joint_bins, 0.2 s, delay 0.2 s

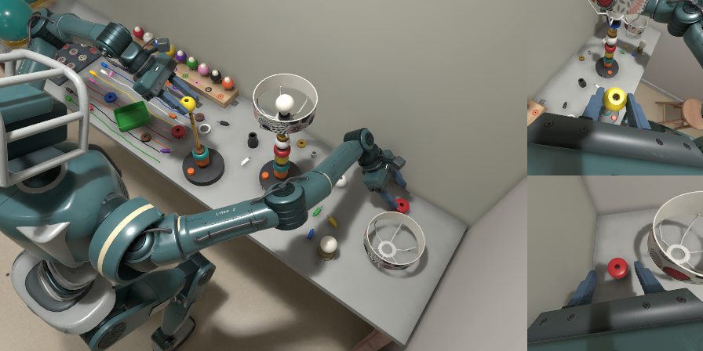R joints 97 41 -122 45 -112 73 93, 607 -590 64, 11 -70 -71, -99 -16 1, 66. L joints 107 28 -72 113 -80 64 20, 374 -65 296, 21 -67 -71, -95 -30 0, 38. Torso joints 245. Base. Camera -42 -616 1026, 42 32 -85, 60 -80 -1

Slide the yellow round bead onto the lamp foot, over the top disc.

128 128 128 128 128 128 128 154 130 129 123 129 129 124 128 76 128 128 128 128
